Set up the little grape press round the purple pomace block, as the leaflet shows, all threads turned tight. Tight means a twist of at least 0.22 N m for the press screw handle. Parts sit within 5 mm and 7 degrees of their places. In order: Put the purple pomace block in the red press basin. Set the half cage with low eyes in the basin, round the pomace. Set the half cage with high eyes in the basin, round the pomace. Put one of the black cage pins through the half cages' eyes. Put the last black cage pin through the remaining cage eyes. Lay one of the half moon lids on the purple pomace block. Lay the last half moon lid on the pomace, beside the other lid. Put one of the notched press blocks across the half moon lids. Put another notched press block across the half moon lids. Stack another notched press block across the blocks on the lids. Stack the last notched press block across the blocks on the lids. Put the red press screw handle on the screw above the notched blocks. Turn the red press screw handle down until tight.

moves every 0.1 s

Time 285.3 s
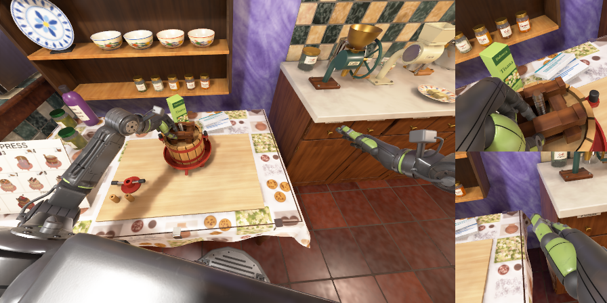C552 R582598324436574521531500595028t555604574i526641600m505654602r482645597l460623585e634556219 L447618368539592507508504400007t515468624i516437625m506455563r490457556l478458551e394601278

hold
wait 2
Lt501492498i501508498
Lt499500500i500501500
Lt500502500i500498500
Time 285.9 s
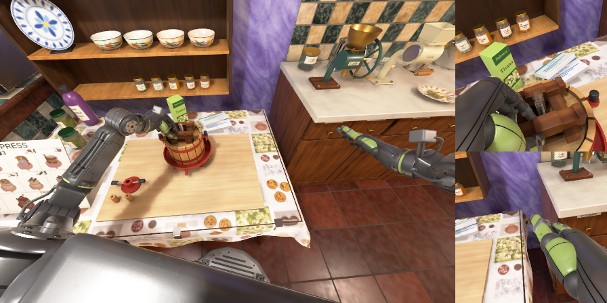C552 R582598324436574521531500595028t555604574i526641600m505654602r482645597l460623585e634556220 L447618368539592507508504400008t515469624i515436625m506455563r490457556l478458551e394601278

Lt500504500i500496500
Lt500512500i500490499m500500502r500501502l500501501
Lt500519501i500485500m500501506r500500504l501503503
Lt500515500i500489500m500500507r500501504l500501504
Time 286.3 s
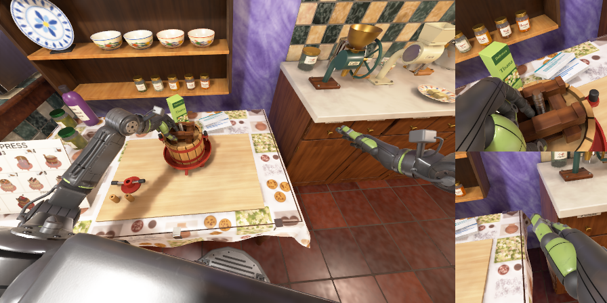C552 R582598324436574521531500595028t555604574i526641600m505654602r482645597l460623585e634556219 L447618368539592507508504400024t515479624i515425625m506456565r490458558l478459552e394601278

L499499499t500507500i500495500m500500506r500503504l500501503
Lt500501500m500500506r500503504l500499504
Lr500501505l501501504
Lt500499500l501501504
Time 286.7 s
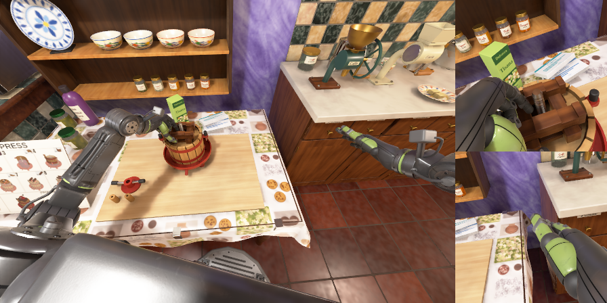C552 R582598324436574521531500595028t555604574i526641600m505654602r482645597l460623585e634556219 L446618368539592507508504400033t515486624i515421625m506456573r490460564l478460557e394602277

Lr500500502
Lr500500501
hold
L500494499
L500485499
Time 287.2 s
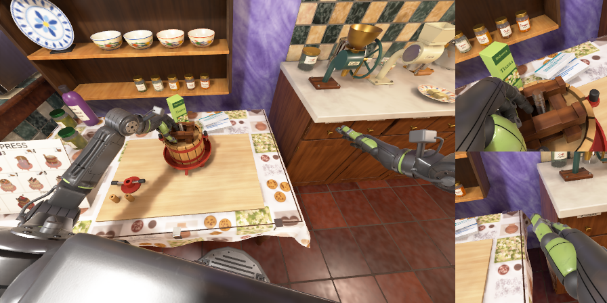C552 R582598324436574521531500595028t555604574i526641600m505654602r482645597l460623585e634556219 L447617368539592507508504400032t515486624i515421625m506456574r490460566l479461559e394601278

L496477497
L489475494500500502500
L477481488499500504500
L463492481499501507500
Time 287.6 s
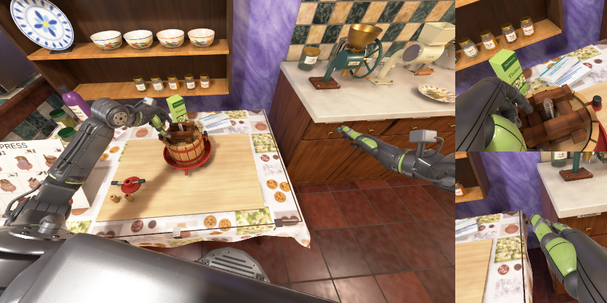C552 R582598324436574521531500595028t555604574i526641600m505654602r482645597l460623585e634556219 L441608366537593507508504400032t515486624i515421625m506456574r490460566l479461559e389596277

L455505476499501508500
L454513474499500507500
L457520474499500507500
L460525475499500507500
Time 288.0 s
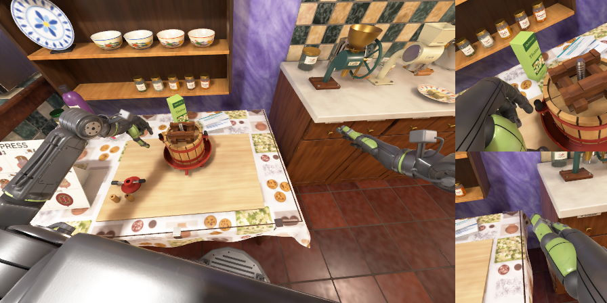C552 R582598324436574521531500595028t555604574i526641600m505654602r482645597l460623585e634556220 L422614355526596506507504400032t515486624i515421625m506456574r490460566l479461559e381592262

L463530476498500507500
L465533476498500507500
L466535476498500508500
L467536476498499509500
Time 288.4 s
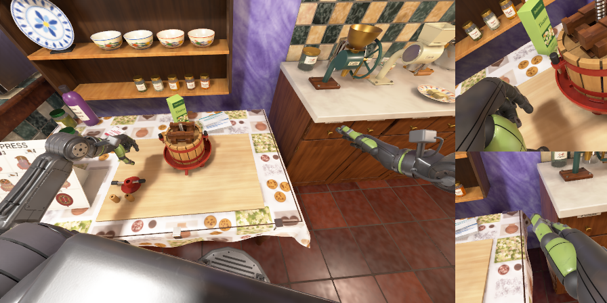C552 R582598324436574521531500595028t555604574i526641600m505654602r482645597l460623585e634556220 L406628345516599503506502400032t515486624i515421625m506456574r490460566l479461559e382596247

L469537476498499510500
L472537477498500510500
L477533482498500508500
L485526489499500505500
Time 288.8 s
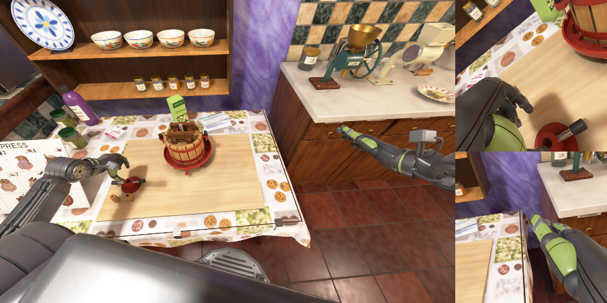C552 R582598325436574521531500595028t555604574i526641600m505654602r482645597l460623585e634556220 L393643336503600500507500400032t515486624i515421625m506456574r490460566l479461559e385598236

L493517494499499503500
L498507497
L500501500500500501500
hold
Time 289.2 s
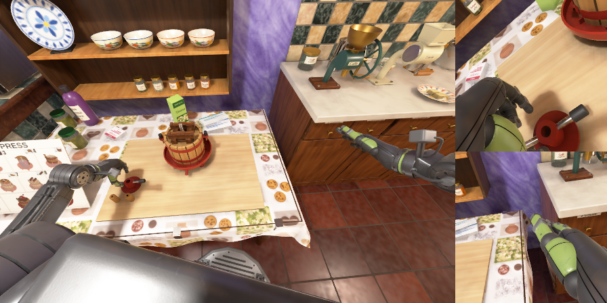C552 R582598325436574521531500595028t555604574i526641600m505654602r482645597l460623585e634556220 L391648334500600500507500400032t515486624i515421625m506456574r490460566l479461559e386599235

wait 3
L501499500
hold
hold
L500499500
hold
L500500500
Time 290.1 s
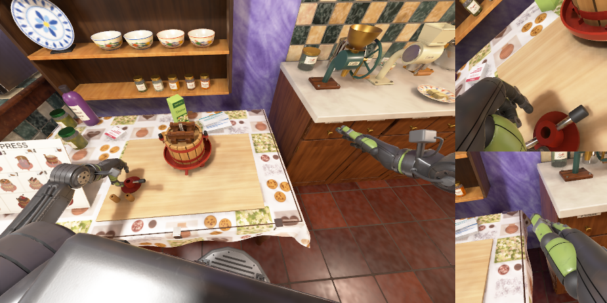C552 R582598325436574521531500595028t555604574i526641600m505654602r482645597l460623585e634556220 L392648335500600500507500400032t515486624i515421625m506456574r490460566l479461559e386599235

L500507500
L500514500
L500518499501500500500
L500517500
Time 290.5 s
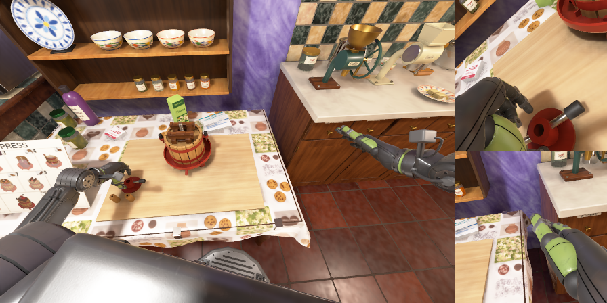C552 R582598325436574521531500595028t555604574i526641600m505654602r482645597l460623585e634556220 L391654334500600500507500400032t515486624i515421625m506456574r490460566l479461559e387601235

L500514500
L501510500
L500506499
hold
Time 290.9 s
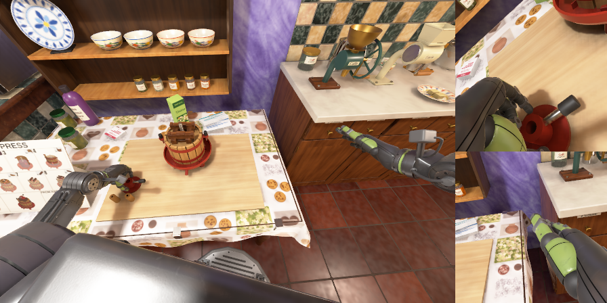C552 R582598325436574521531500595028t555604574i526641600m505654602r482645597l460623585e634556220 L392658335500600501507501400032t515486624i515421625m506456574r490460566l479461559e389602235

hold
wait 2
Lt500495500i500505500
hold
Li500505500
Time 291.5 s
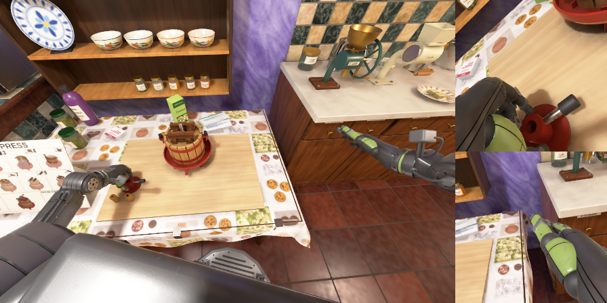C552 R582598325436574521531500595028t555604574i526641600m505654602r482645597l460623585e634556220 L391658334500600501507501400026t515482624i515425625m506456574r490460566l479461559e389602235

Lt500496500i500504500
Li500504500
Lt500497500i500504500
Lt500496500i500504500
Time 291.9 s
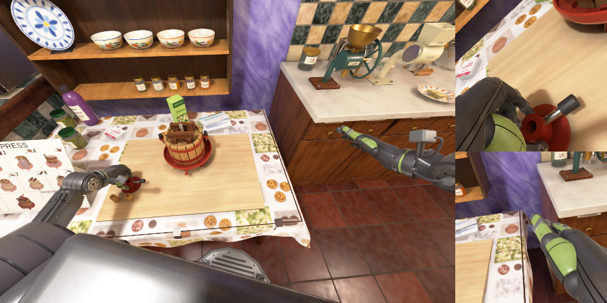C552 R582598325436574521531500595028t555604574i526641600m505654602r482645597l460623585e634556220 L391658334500600501507501400020t515478624i515429625m506456574r490460566l479461559e389602235

Li500504500
Lt500496500i500499500
Lt500493499i500507499m500500499r500500499l500500499
Lt501484496i502517496m500500497r500500497l500500498
Lt502477493i503524492l501500497
Lm500500497r500500497l501499497
Lt502476493i504524492m500500497r500500497
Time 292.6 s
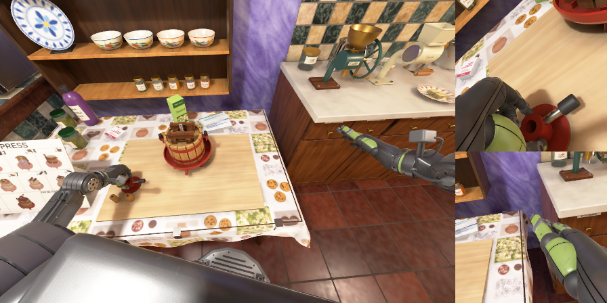C552 R582598325436574521531500595028t555604574i526641600m505654602r482645597l460623585e634556220 L392658334500600501507501400016t515475624i515432625m507456571r490460563l479461556e389602235

L501497500m500500497r500500497l501499498
L501488500m500500497r500500497l500500498
L502477502
L506463509m500500497r500499497l500500498
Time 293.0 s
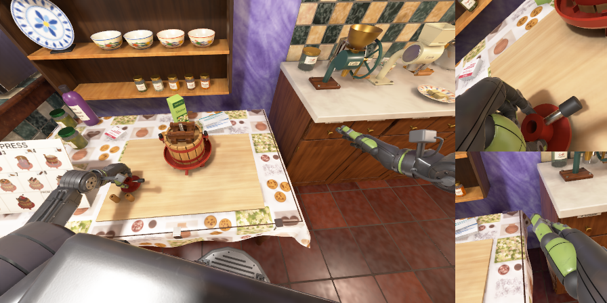C552 R582598324436574521531500595028t555604574i526641600m505654602r482645597l460623585e634556220 L392654335500600500507500400017t515476624i517432625m507456567r490460560l479460554e388601235

L513453515
L519449521t503476492m500500497r500499498l500499498
L523452525
L526455527
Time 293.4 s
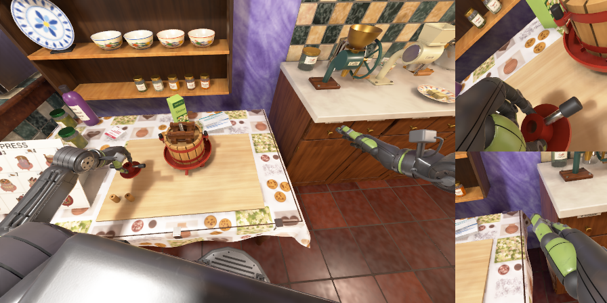C552 R582598325436574521531500595028t555604574i526641600m505654602r482645597l460623585e634556220 L399635343500600501507501400016t515475624i517432625m507456564r490459557l478459552e384597245

L528457528t504476493i501524492m500499499r500499499l500499499
L529458528500501499500
L530459528
L532458526500500500500r499498499
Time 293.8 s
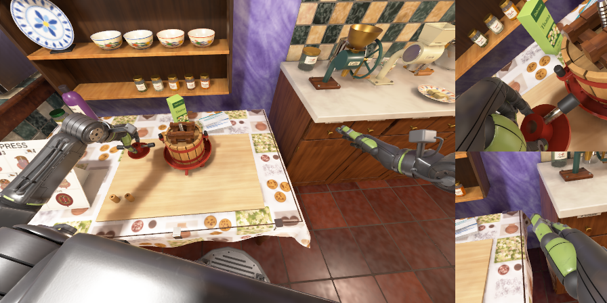C552 R582598324436574521531500595028t555604574i526641600m505654602r482645597l460623585e634556219 L412618355500600500506500400017t516475624i515432625m507455563r490458556l478458551e381590264

L533458525
L535459523
L538460521
L542464520
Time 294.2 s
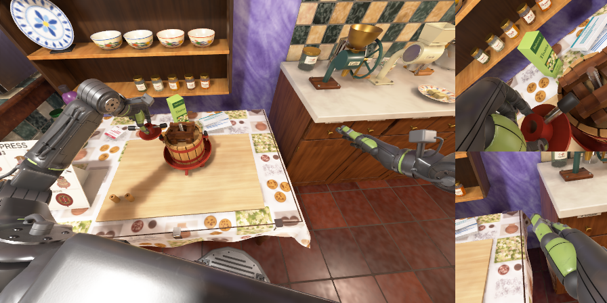C552 R582598324436574521531500595028t555604574i526641600m505654602r482645597l460623585e634556219 L427603365500600500507500400017t517475624i515432625m507455563r490457556l478458551e387586285

L546469519
L548481519t500476492
L547493518
L536505513
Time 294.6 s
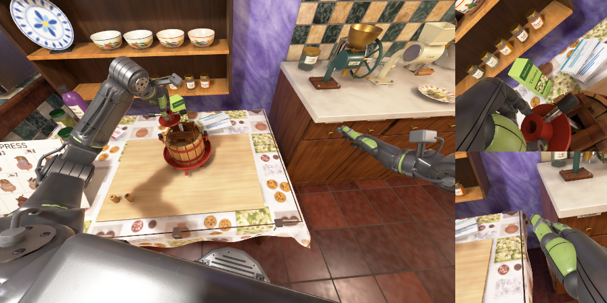C552 R582598324436574521531500595028t555604574i526641600m505654602r482645597l460623585e634556219 L446596374500600500507500400017t516475624i515432625m507455563r490457556l478458551e403587302

L521509508
L508506503
L501500500
hold
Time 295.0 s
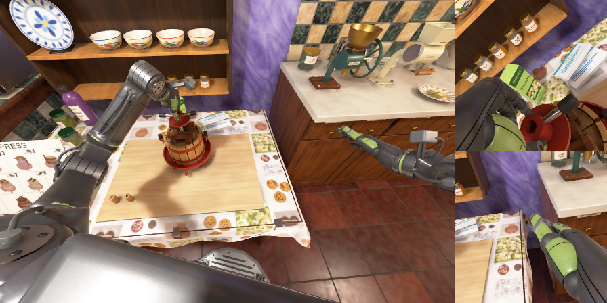C552 R582598324436574521531500595028t555604574i526641600m505654602r482645597l460623585e634556219 L452599376500600500507500400017t515475624i514432625m507455563r490457556l478458551e407589304

hold
hold
hold
L499497498
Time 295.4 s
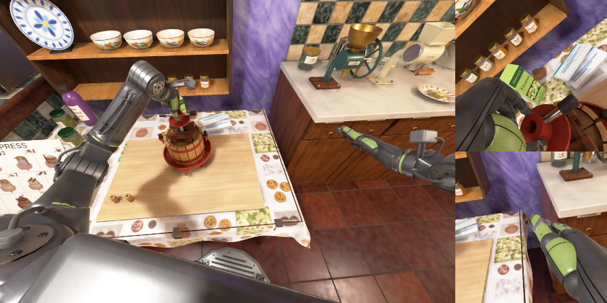C552 R582598324436574521531500595028t555604574i526641600m505654602r482645597l460623585e634556219 L452599376500600500507500400017t515475624i514432625m507455563r490457556l478458551e407589304

hold
L499497498
hold
hold
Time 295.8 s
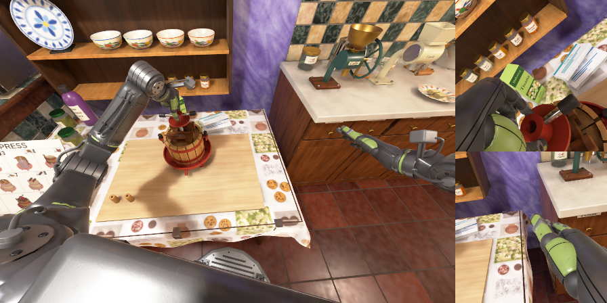C552 R582598324436574521531500595028t555604574i526641600m505654602r482645597l460623585e634556219 L452599376500600500507500400017t515475624i514432625m507455563r490457556l478458551e407589304

L498501498
L497504498501500500500
L497506499
L498505499501500500500
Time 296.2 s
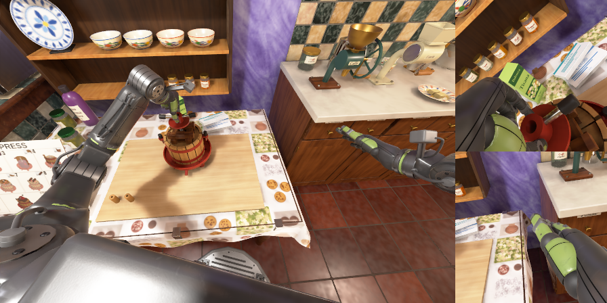C552 R582598324436574521531500595028t555604574i526641600m505654602r482645597l460623585e634556219 L451601376500600501507501400017t515475624i514432625m507455563r490457556l478458551e406590303

L499504499
L500503499501503500500
L499502498500519500500
L499500498500537500500t500477493
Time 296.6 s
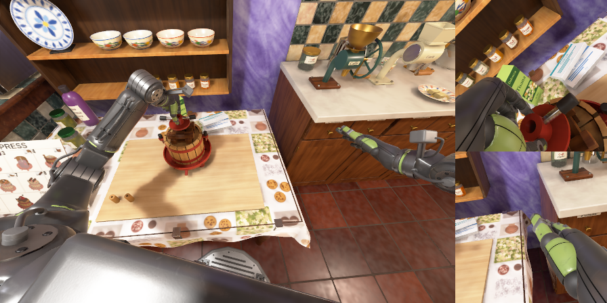C552 R582598324436574521531500595028t555604574i526641600m505654602r482645597l460623585e634556219 L451603376500600502495502400017t515475624i514431625m507455563r490457556l478458551e403590301

L499500498500545500500
L499499499500547500500
L499499499500547499500
L499499499501544499500
